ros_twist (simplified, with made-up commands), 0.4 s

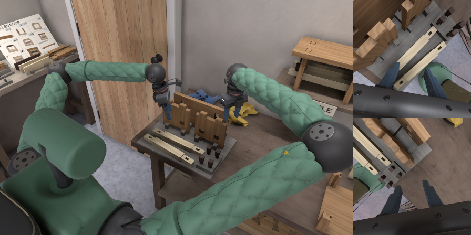R 737 -212 248, 0 0 -100, 87 -49 0, 46. L 653 59 204, 7 -28 -96, -85 -52 9, 54. Base. Camera -152 -512 989, 64 42 -64, 55 -84 0

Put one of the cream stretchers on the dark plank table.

right_twist: {linear: {x: 0.028, y: 0.149, z: -0.048}, angular: {x: 0.01, y: 0.00, z: 0.73}}
right_gripper: {position: 0.046}
left_twist: {linear: {x: -0.119, y: -0.047, z: -0.067}, angular: {x: -0.16, y: -0.14, z: -0.67}}
left_gripper: {position: 0.054}
cmd_vel: {linear: {x: 0.000, y: 0.000}, angular: {z: 0.000}}
